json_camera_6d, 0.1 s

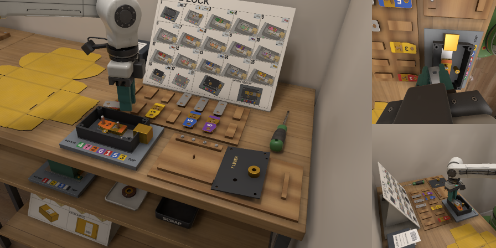R -145 -54 778, -4 80 60, -12 59 -80, 25. Base. Camera 1368, 4 -80 -60
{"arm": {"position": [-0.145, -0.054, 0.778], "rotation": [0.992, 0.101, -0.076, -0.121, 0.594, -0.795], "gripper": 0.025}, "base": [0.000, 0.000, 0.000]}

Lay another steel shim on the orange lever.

{"arm": {"position": [-0.161, -0.032, 0.758], "rotation": [0.942, 0.229, -0.245, -0.333, 0.551, -0.765], "gripper": 0.000}, "base": [0.000, 0.000, 0.000]}
